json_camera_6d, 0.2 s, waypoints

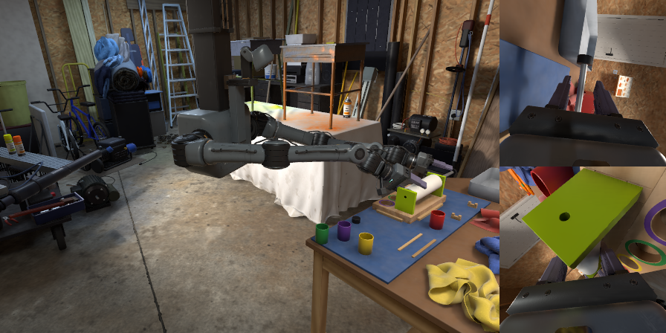R 618 85 1180, 88 48 6, -35 55 76, 59. L 813 28 1315, 87 35 -35, 12 -83 -54, 44. Base. Camera 613, -4 -94 -35
{"right": {"position": [0.618, 0.085, 1.180], "rotation": [-0.329, 0.689, -0.646, -0.350, 0.546, 0.761], "gripper": 0.059}, "left": {"position": [0.813, 0.028, 1.315], "rotation": [0.484, -0.425, 0.765, 0.118, -0.835, -0.538], "gripper": 0.044}, "base": [0.000, 0.000, 0.000]}

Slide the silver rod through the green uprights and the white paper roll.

{"right": {"position": [0.618, 0.084, 1.180], "rotation": [-0.329, 0.688, -0.647, -0.349, 0.547, 0.760], "gripper": 0.049}, "left": {"position": [0.844, 0.017, 1.336], "rotation": [0.484, -0.424, 0.765, 0.118, -0.835, -0.537], "gripper": 0.044}, "base": [0.000, 0.000, 0.000]}
